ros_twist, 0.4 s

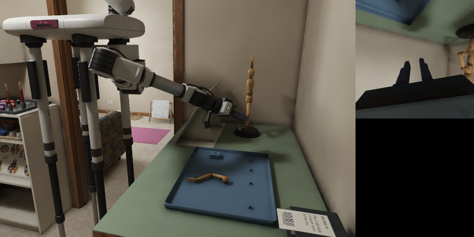R 763 -61 179, 82 38 -43, -52 82 -25, 25. Base. Camera 781 -1124 477, -26 92 -28, 96 27 -1

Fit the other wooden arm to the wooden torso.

twist: {linear: {x: -0.062, y: -0.130, z: -0.071}, angular: {x: 0.15, y: 0.27, z: -0.64}}
gripper: {position: 0.025}
cmd_vel: {linear: {x: 0.000, y: 0.000}, angular: {z: 0.000}}
